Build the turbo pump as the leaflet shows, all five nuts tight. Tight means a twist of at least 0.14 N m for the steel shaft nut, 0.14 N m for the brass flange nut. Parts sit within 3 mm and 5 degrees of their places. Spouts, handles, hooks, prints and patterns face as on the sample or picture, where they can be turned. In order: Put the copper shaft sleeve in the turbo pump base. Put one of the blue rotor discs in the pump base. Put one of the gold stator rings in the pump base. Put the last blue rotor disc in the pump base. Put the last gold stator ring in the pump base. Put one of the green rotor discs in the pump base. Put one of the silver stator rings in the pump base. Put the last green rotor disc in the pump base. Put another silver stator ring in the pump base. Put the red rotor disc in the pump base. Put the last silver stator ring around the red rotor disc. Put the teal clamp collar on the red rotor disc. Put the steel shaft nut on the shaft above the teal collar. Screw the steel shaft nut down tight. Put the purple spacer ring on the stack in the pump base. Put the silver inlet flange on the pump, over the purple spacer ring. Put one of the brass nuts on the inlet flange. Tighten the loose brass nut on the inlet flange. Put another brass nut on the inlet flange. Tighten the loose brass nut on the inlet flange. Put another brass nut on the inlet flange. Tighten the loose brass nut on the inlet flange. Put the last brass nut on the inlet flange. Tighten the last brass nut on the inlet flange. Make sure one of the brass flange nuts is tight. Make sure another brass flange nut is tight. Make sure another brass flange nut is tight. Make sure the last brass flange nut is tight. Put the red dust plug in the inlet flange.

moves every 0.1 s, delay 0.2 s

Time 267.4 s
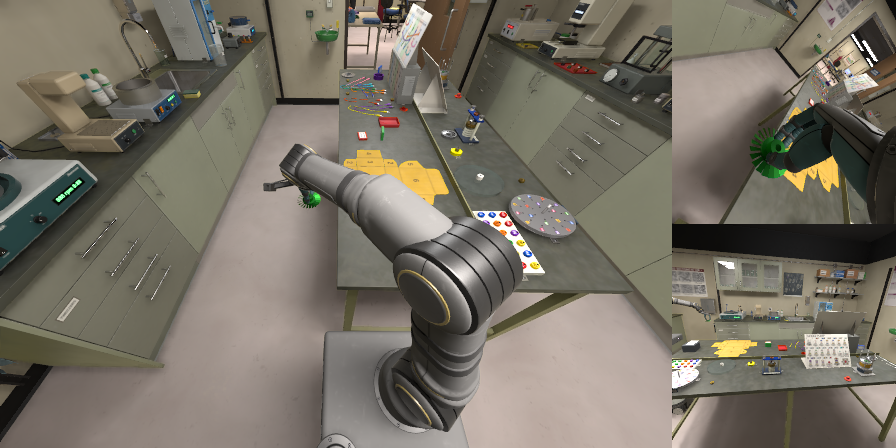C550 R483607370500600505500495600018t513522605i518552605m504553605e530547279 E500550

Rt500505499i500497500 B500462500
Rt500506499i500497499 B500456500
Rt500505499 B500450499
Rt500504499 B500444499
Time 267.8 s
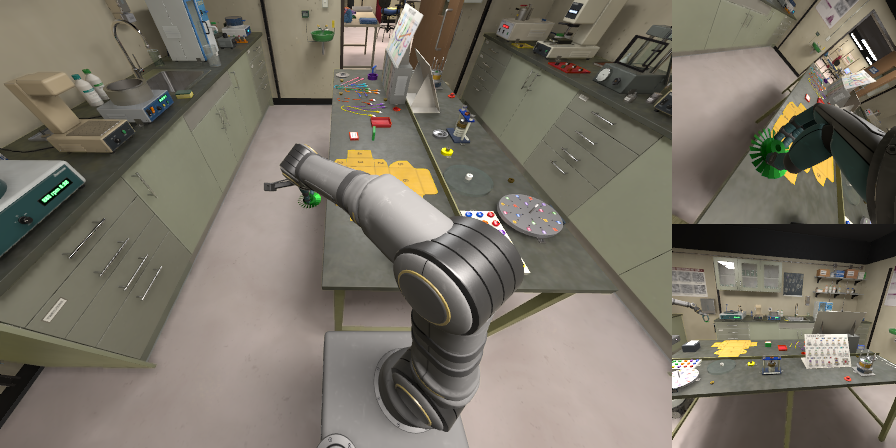C550 R483607370500600505500495600018t513522605i518552606m504552605e528547279 E500550

Rt500505499 B500440499
Rt500506499 B500436500
Ri500496499 B500432500
Rt500507498 B500428499
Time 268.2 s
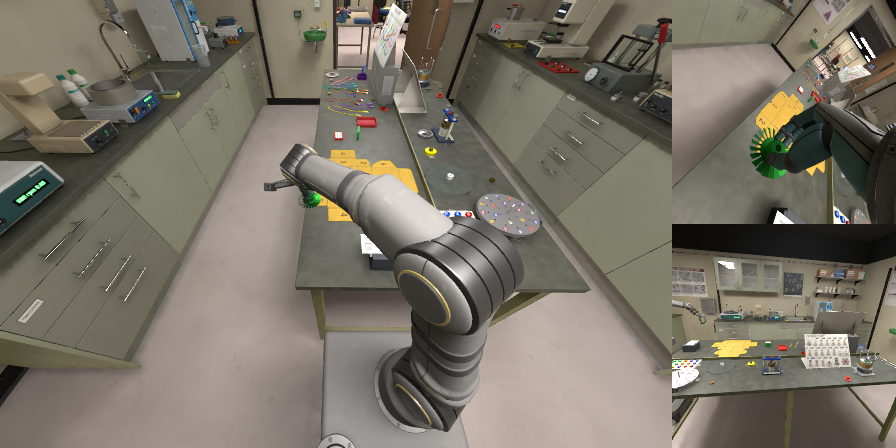C550 R482607370500600505500495600018t513522605i518552605m504552605e527547279 E500550

B500425499
Rt500505499i500497499 B500423499
B500422500
Rt501506499i499496499 B500421499
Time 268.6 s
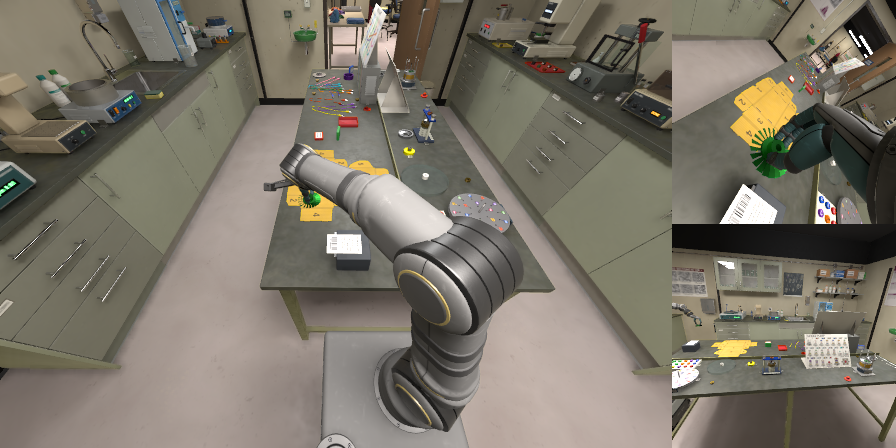C550 R482607370500600505500495600017t513523604i518552605m504553605e526547279 E500550

Rm500498499 B500421499
B500421499
B500422500
B500424499
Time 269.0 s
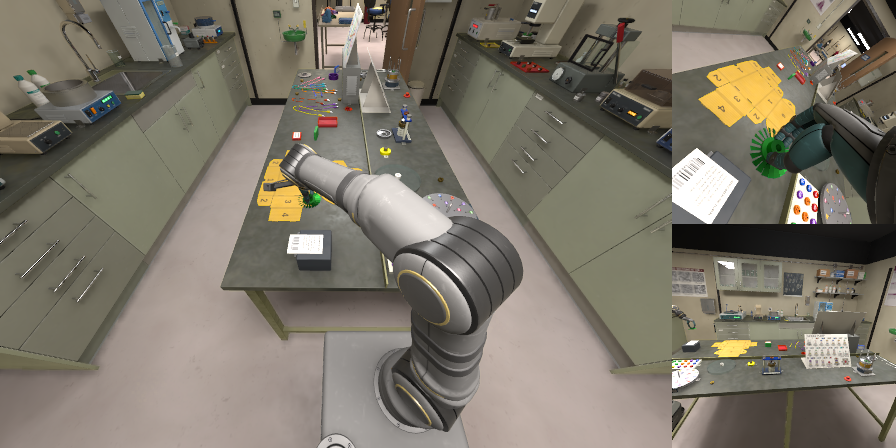C550 R482607370500600505500495600017t513523604i517552605m504553605e526547279 E500550

B500426499
B500429499
B500432500
B500436500
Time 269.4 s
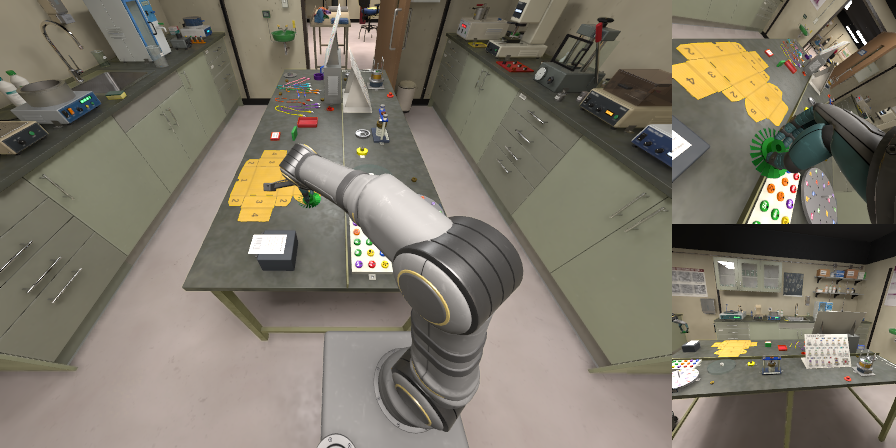C550 R482607370500600505500495600017t513523604i517552605m504552605e526547279 E500550

B500440499
Rt500506499i500496499 B500445499
B500451499
B500457500
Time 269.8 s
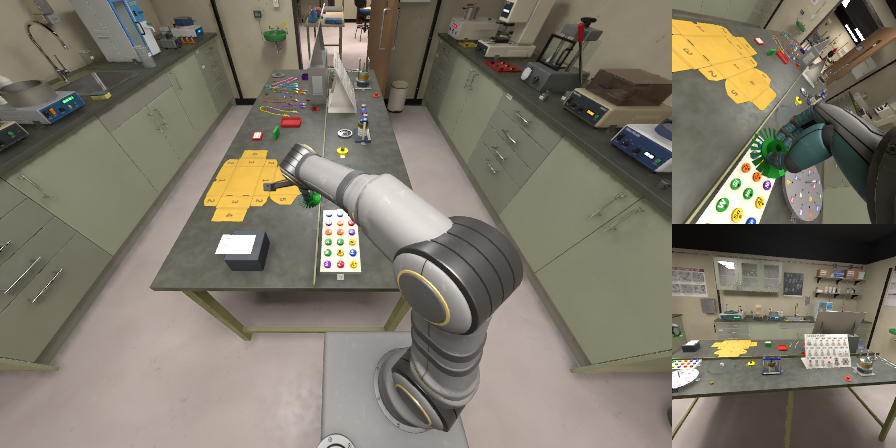C550 R482607370500600505500495600017t513523604i517552605m504552605e527547279 E500550

Rt500504499 B500463500
Ri500497499 B500469500
B500475500
Rm500499500 B500482500
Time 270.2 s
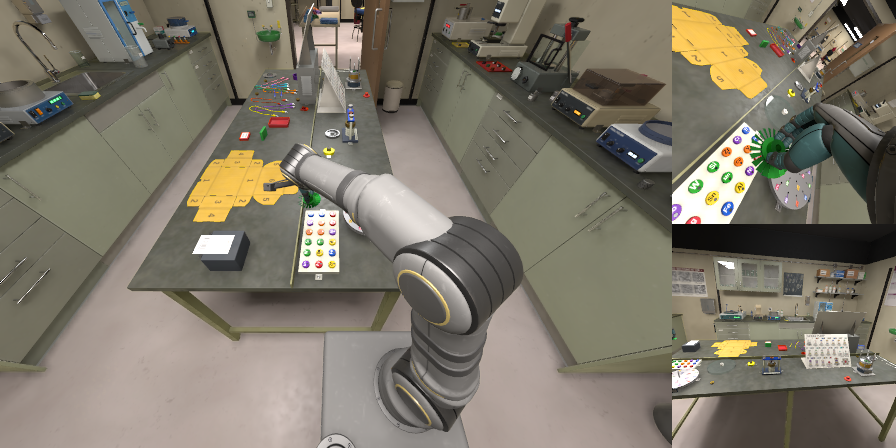C550 R482607370500600505500495600017t513522605i517552605m504552605e528547279 E500550

Rt500506499i500497499 B500489500
Rt500507499i500496499m500498500
B500496504
Rt500505499i500497499 B500492511
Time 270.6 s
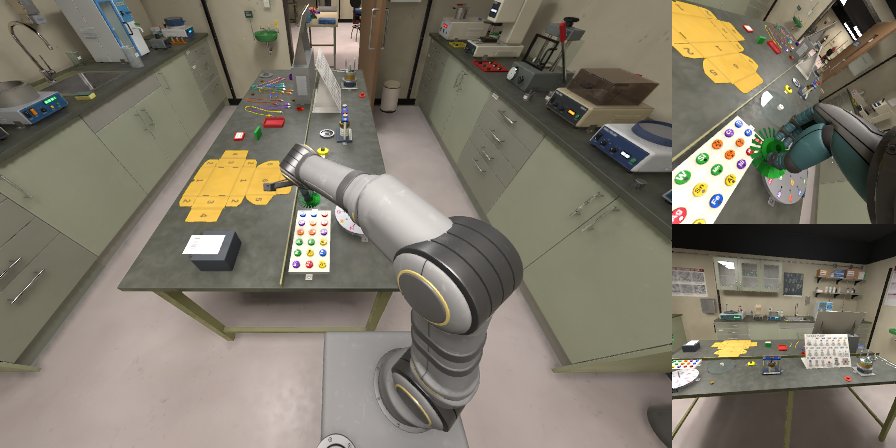C550 R482607370500600505500495600017t513522605i518552605m503553605e530547279 E500550

Rt500504499m500498499 B500486519
B500480526
Rt500503499m500499499 B501474532
Ri500498500 B501468539
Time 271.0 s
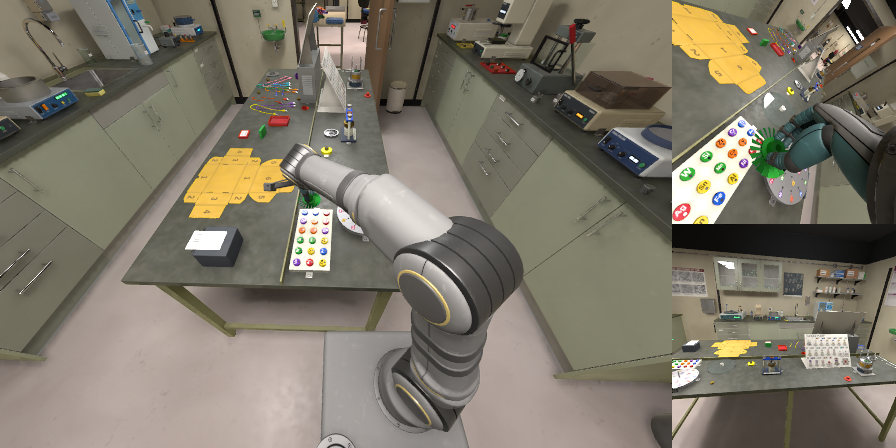C550 R482607370500600505500495600017t513522605i518552605m503552605e530547279 E500550

B502464546
Rt500506499i499497500 B502459553
Ri499497499m500498500 B502454559
Rt500505499 B503450564
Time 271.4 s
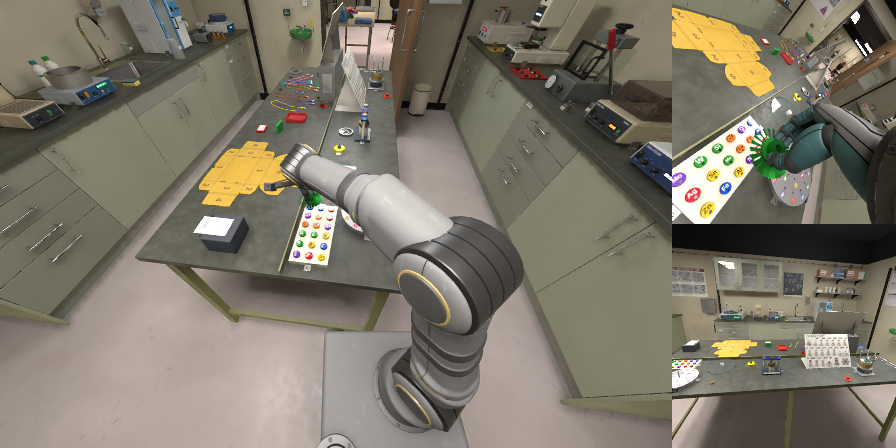C550 R482606370500600505500495600018t513522604i518552606m503553605e529547279 E500550

B503446569
Rt500504499i500497499 B504443574
Rt500503499 B504439578
Ri500498500 B505436582
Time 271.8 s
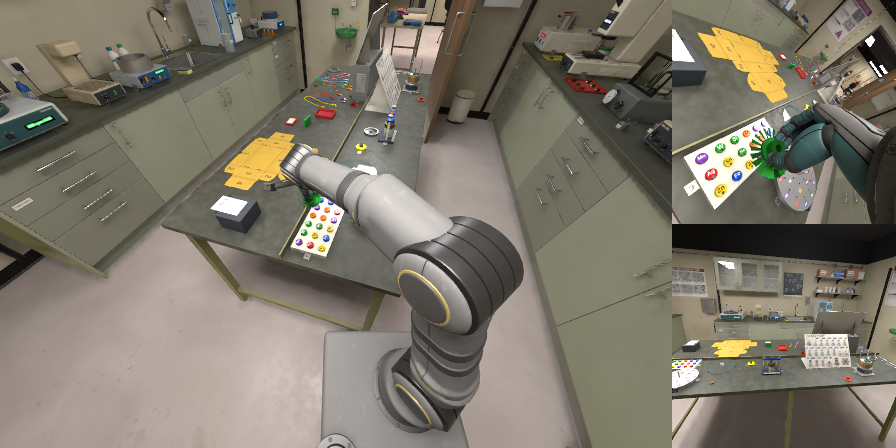C550 R482607370500600505500495600017t513522605i517552605m503553605e528547279 E500550

Rt500503500m500499500 B505434585
Rm500499499 B506432588
B506430589
B506429591
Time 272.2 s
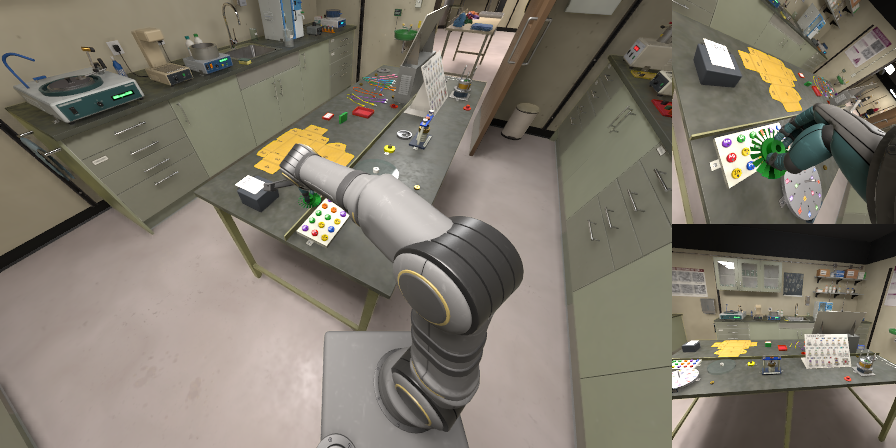C550 R482606371500600505500495600018t513522605i517552606m503553605e528547280 E500550

Rt500503499m500499500 B506429591
B506429592
Rt500502499 B506429591
B505430590
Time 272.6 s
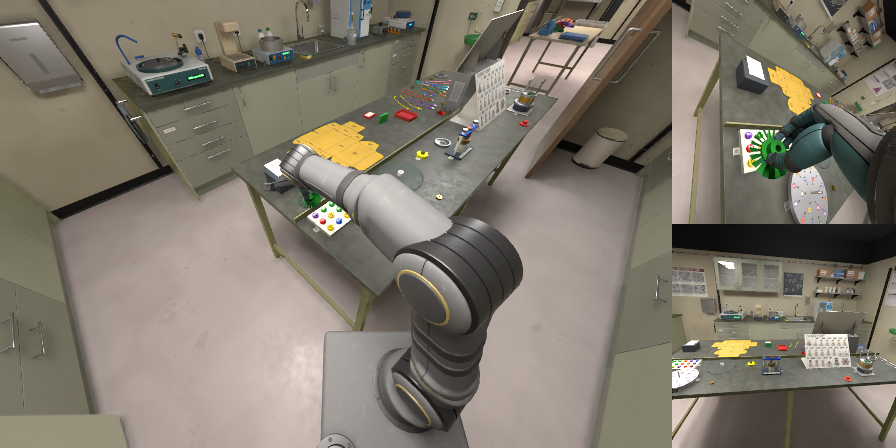C550 R482606371500600505500495600018t512522605i517552606m503553605e528547280 E500550

B505431588
Ri500499499 B505433586
B506435584
B505438580
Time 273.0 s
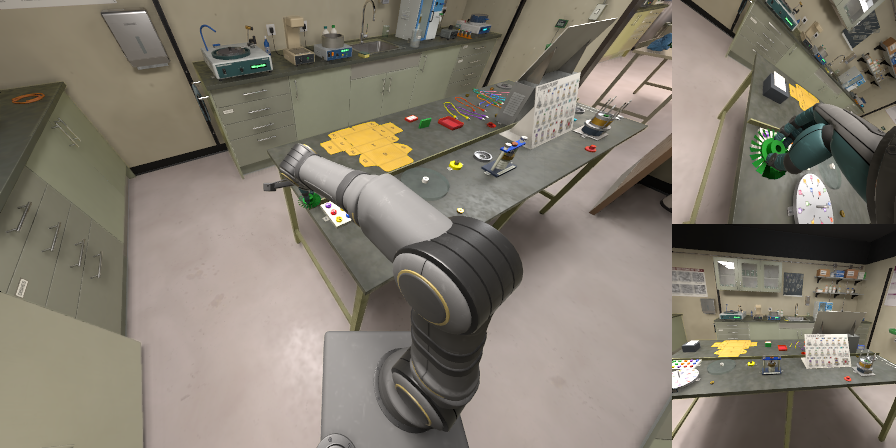C550 R482606371500600505500495600018t512521604i517552606m503552605e528547280 E500550

Rt501506499i500497499 B504441576
Rt501508498i500496499m500498499 B503444572
Rt501509498 B503448567
Ri500496499 B503452562
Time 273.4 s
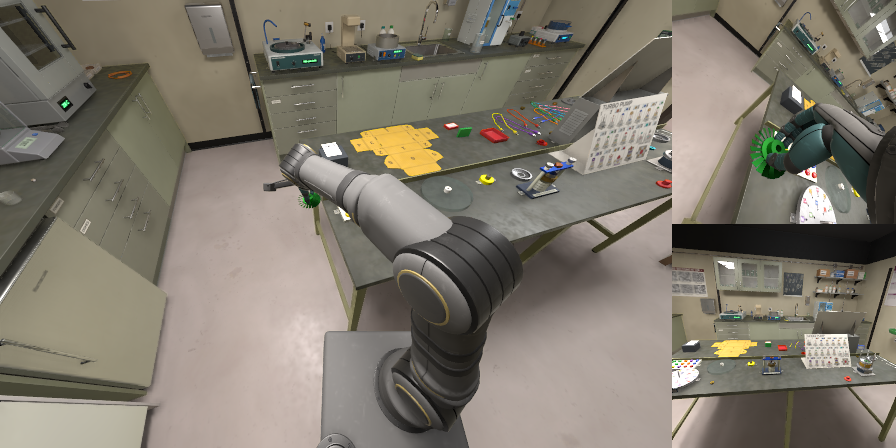C550 R482606370500600505500495600018t513522604i518552605m503552605e528547279 E500550

Rt500507499 B503457556
B502461550
Rt500505499 B501466543
B501472536
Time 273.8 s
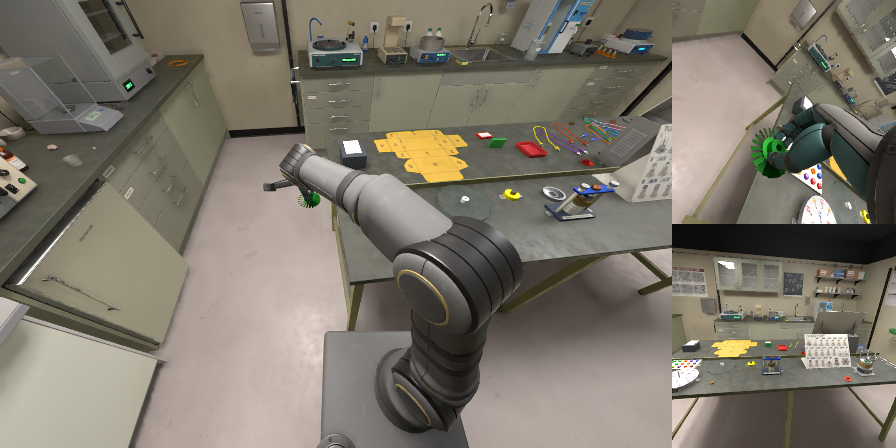C550 R482607370500600505500495600017t513523604i518552605m503553605e528547279 E500550

Rt500504499i500497499 B501478529
B500483522
B500488515
B500494508
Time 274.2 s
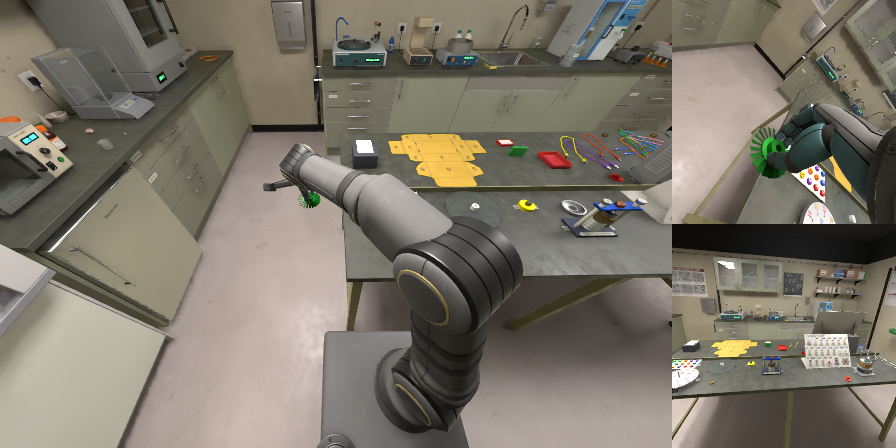C550 R482607370500600505500495600017t513522604i518552605m503553605e529547279 E500550

hold
hold
hold
hold
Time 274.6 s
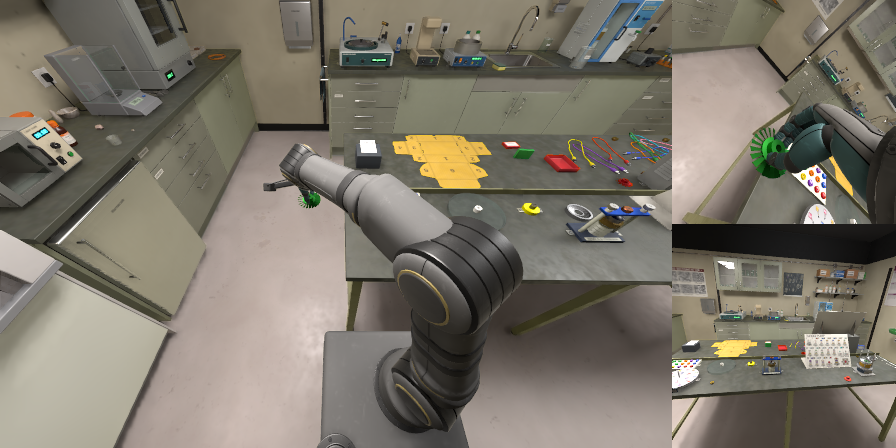C550 R482607370500600505500495600017t513522604i518552605m503553605e530547279 E500550

hold
B500498500
B500495500
B500489500
B500483500
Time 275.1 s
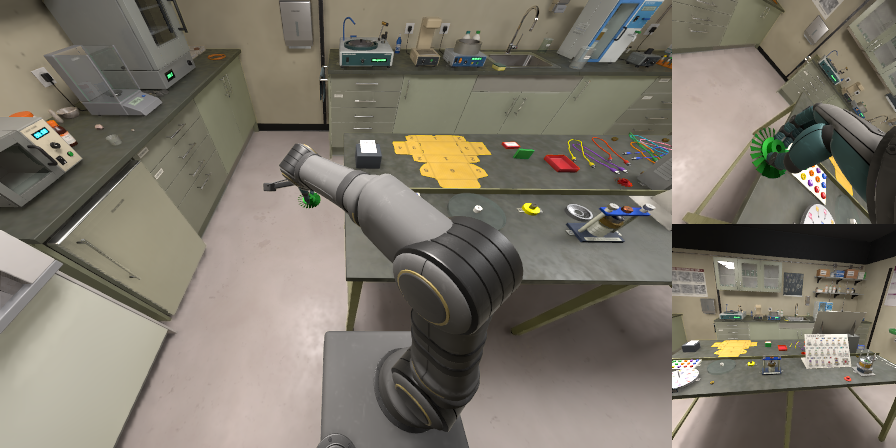C550 R482607370500600505500495600017t513522604i518552605m503553605e530547279 E500550

B500477500
B500472500
B500468500
B500463500
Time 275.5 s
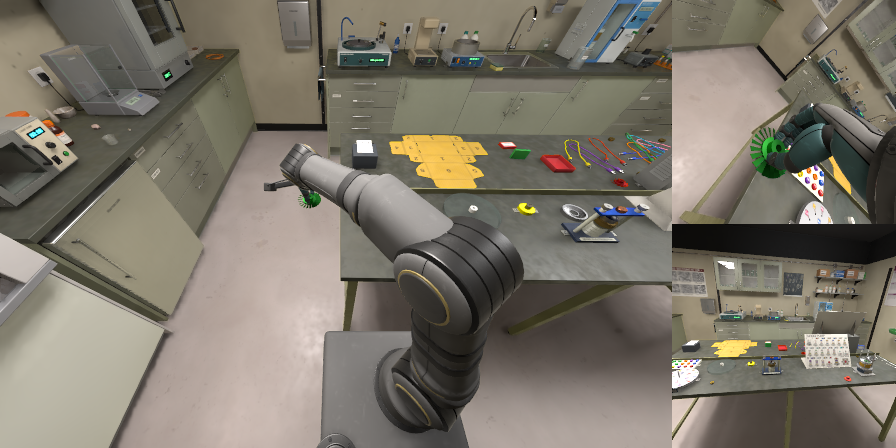C550 R483607370500600505500495600017t513522604i518552605m503553605e531547279 E500550

B500458500
B500452500
B500448500
B500444501
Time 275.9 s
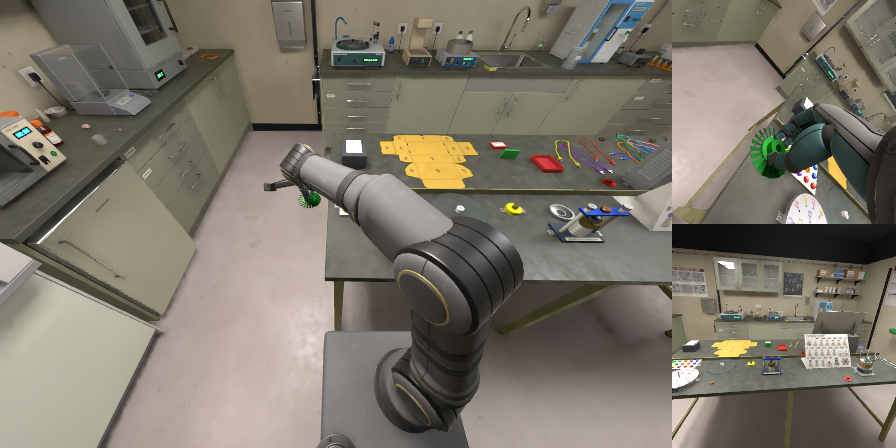C550 R483607370500600505500495600017t513522604i518552605m503553605e531547279 E500550

B500440501
B500437500
B500433500
B500430500
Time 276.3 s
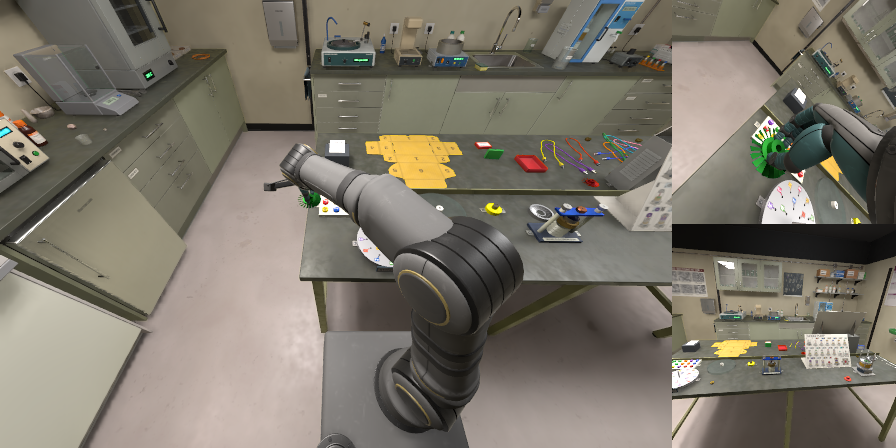C550 R483607370500600505500495600017t513522604i518552605m503553605e531547279 E500550

B500427500
B500426500
B500424500
B500422500
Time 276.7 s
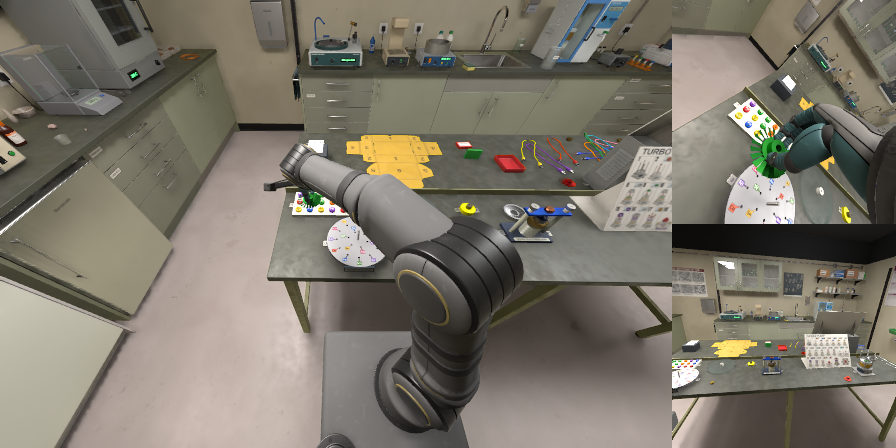C550 R482607370500600505500495600017t513522604i518552605m503553605e530547279 E500550

B500420500
B500419501
B500419501
B500419500
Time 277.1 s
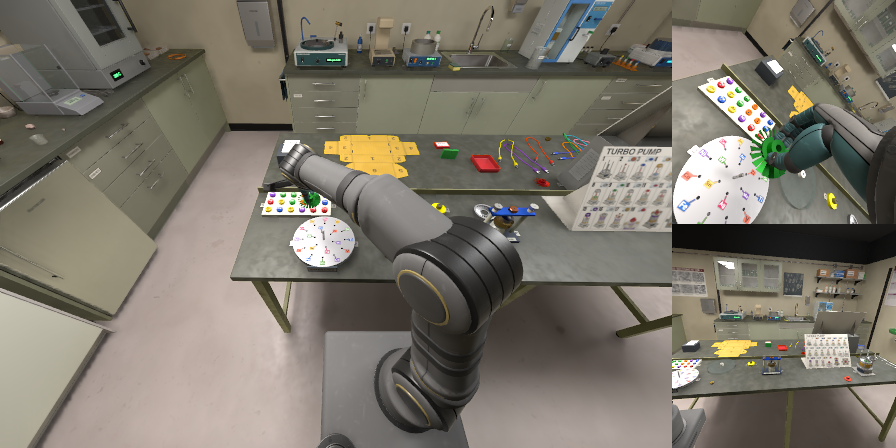C550 R482607370500600505500495600017t513522604i518552605m503553605e530547279 E500550

B500419500
B500420500
B500421500
B500422500
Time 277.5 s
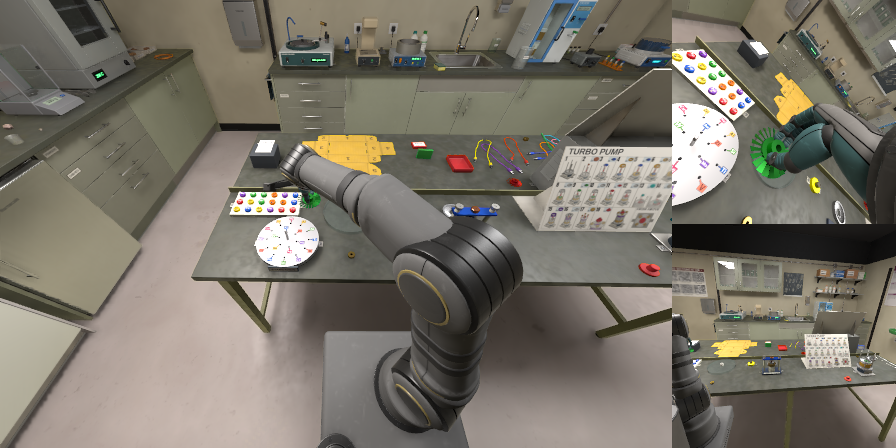C550 R482607370500600505500495600017t513522604i518552605m503553605e530547279 E500550

B500424500
B500427500
B500429500
B500432501
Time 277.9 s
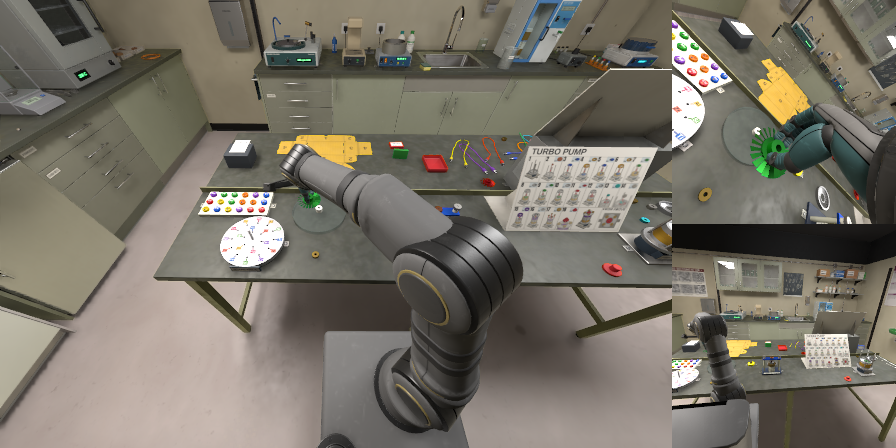C550 R482607370500600505500495600017t513522604i518552605m503553605e530547279 E500550

Rt501505499m501498499 B500435501
Rt501506499m501497499 B500438500
B500442500
Ri499497500 B500446500
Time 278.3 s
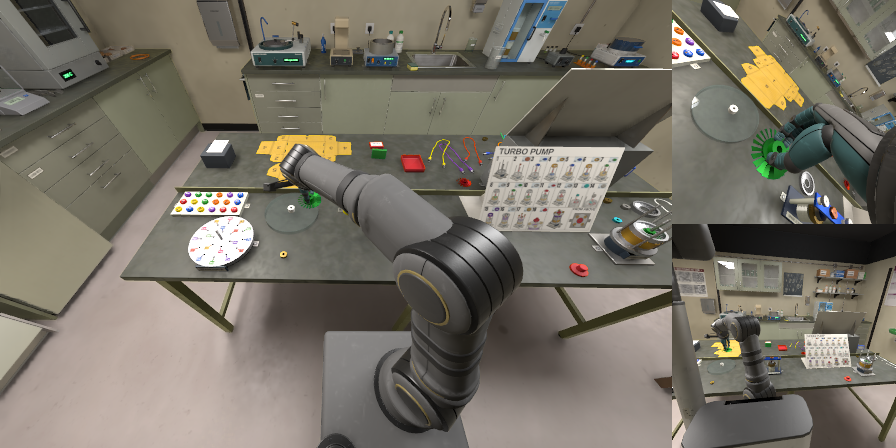C550 R482607370500600505500495600017t513523604i518551605m503553605e530547279 E500550

B500451500
Rt500504499i500498499m500498499 B500455500
Ri500498499 B500460500
Rt500503499 B500465500
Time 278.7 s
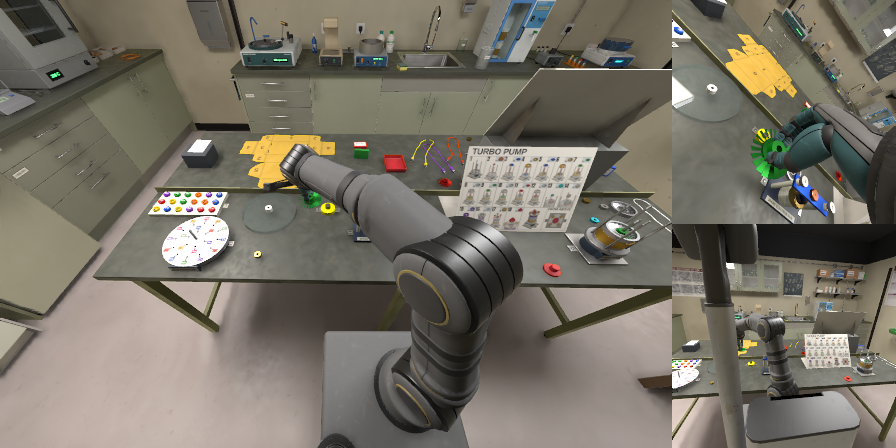C550 R482607370500600505500495600016t513523604i517551605m504553605e530547279 E500550

Ri500499500 B500470500
Rt500505499 B500475500
Rt500506499i500498499 B500480500
B500486500
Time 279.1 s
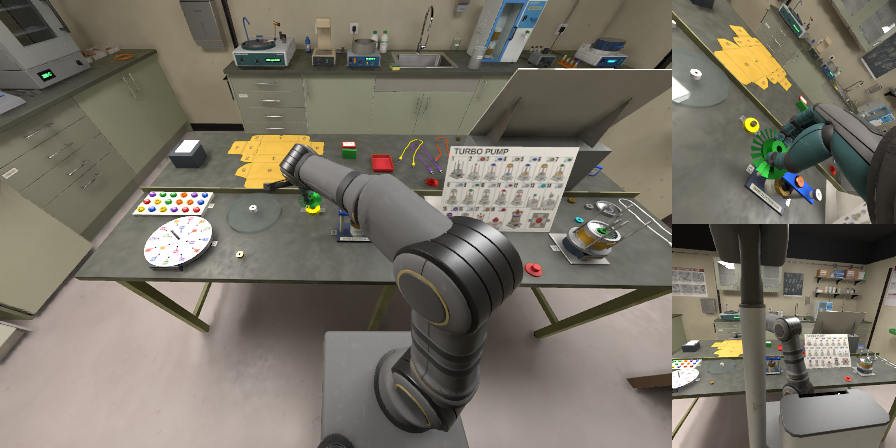C550 R482607370500600505500495600017t513523604i518551605m504553605e530547279 E500550

Rm500497499 B500492500
Rt500506499i499497500
Rt500507498 B500496500
Rt500506498 B500492500
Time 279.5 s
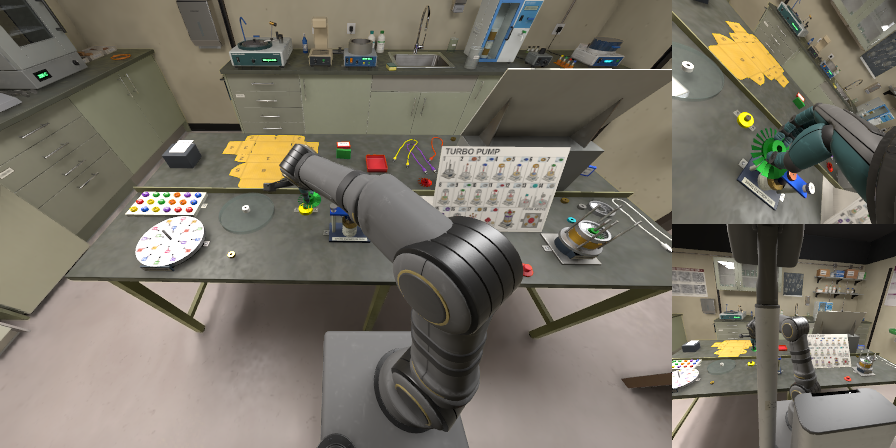C550 R482607370500600505500495600016t513523604i518551605m504553605e530547279 E500550

Rt500504499i500498499 B500486501
Rt499503499 B500481501
Rm500498499 B500475500
B500470500
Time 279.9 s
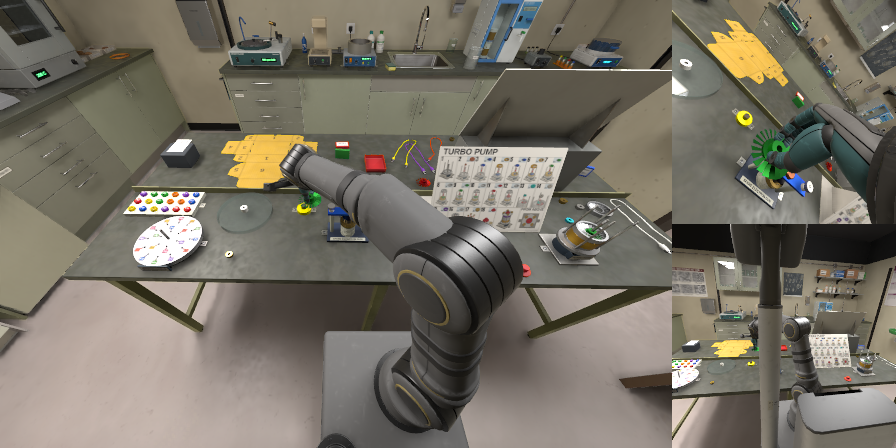C550 R482607370500600505500495600016t513523604i517552606m504553605e531547279 E500550

Rt500505499m500497499 B500465500
Rt500508498i500497499 B500460501
Rt501509498i500496499m500496499 B500456501
B500451501
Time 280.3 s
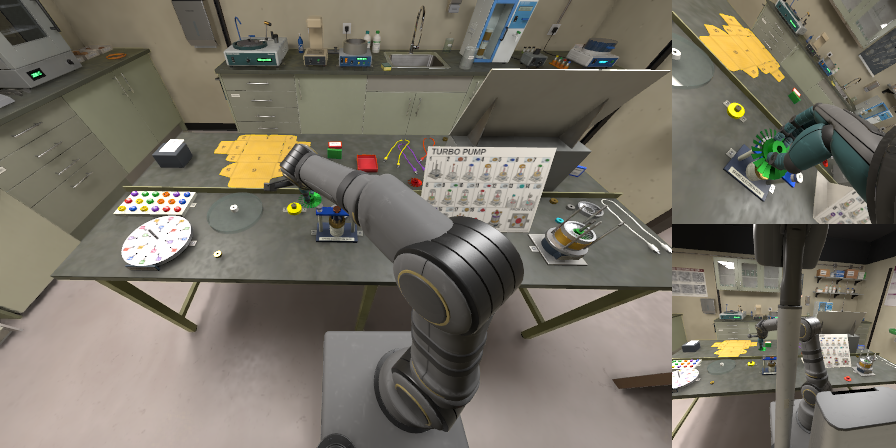C550 R483607370500600505500495600017t513523604i517551605m503553605e531547279 E500550

Rt500507499 B500447500
Rt500505499i500497499 B500442501
Rm501497499 B500439501
Rt500503499i500499500 B500435501
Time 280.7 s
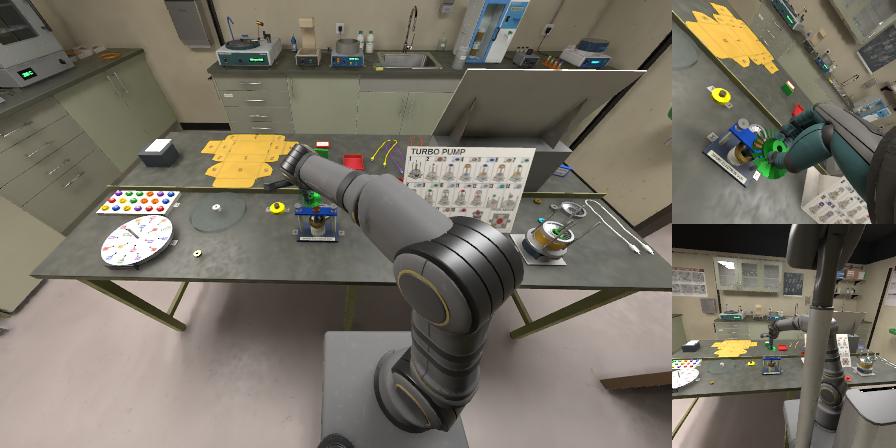C550 R483607370500600505500495600016t513524604i518551605m503553605e531547279 E500550

Rm500498499 B500433501
B500429501
Rt500503500 B500427501
B500424501
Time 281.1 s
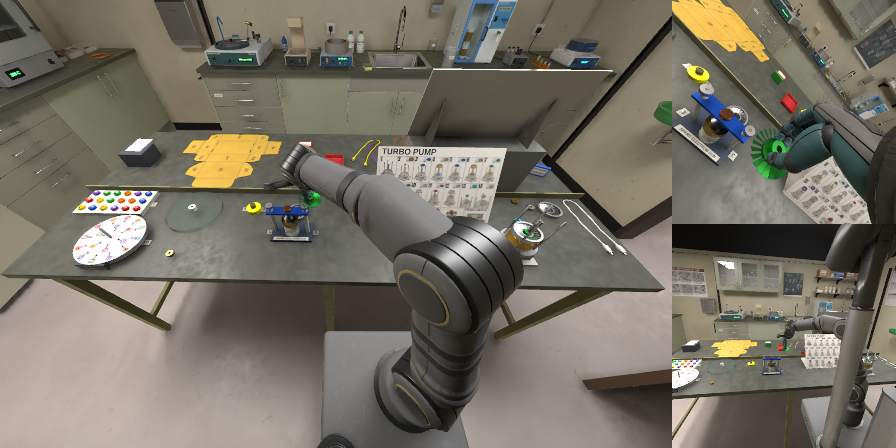C550 R482607370500600505500495600017t513523604i518551605m504553605e530547279 E500550

B500423501
Rt500503500m500499500 B500421501
Rt500502500 B500420501
B500419501
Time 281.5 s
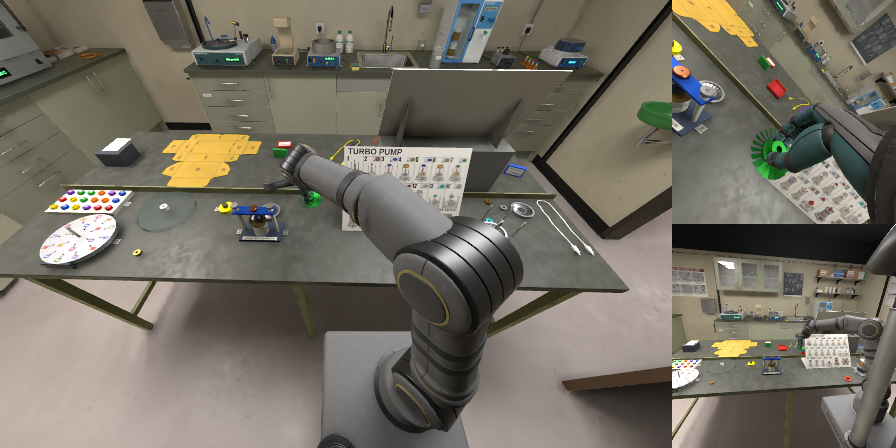C550 R482607370500600505500495600017t513522605i518551605m503553605e530547279 E500550

Rt500502499i499500500 B500419501
B500419501
B500419501
B500420501
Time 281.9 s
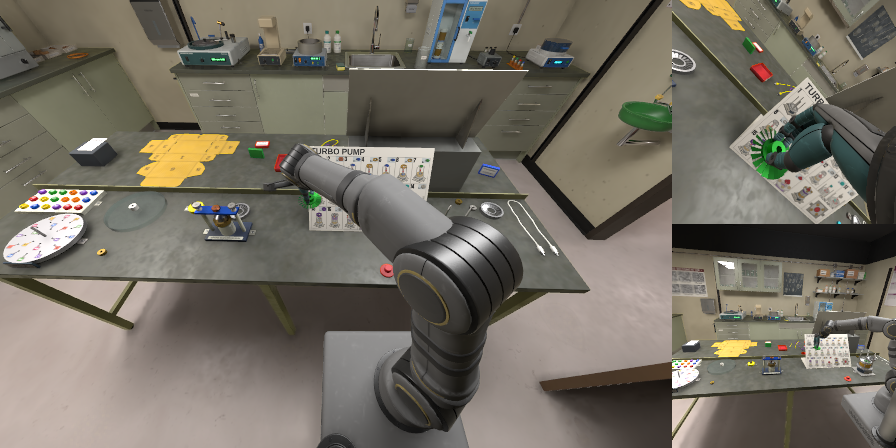C550 R482607370500600505500495600017t513522605i518551605m503553605e530547279 E500550

Rt500501500i501500500 B500421501
B501423502
B501424502
Ri500499500 B500426501
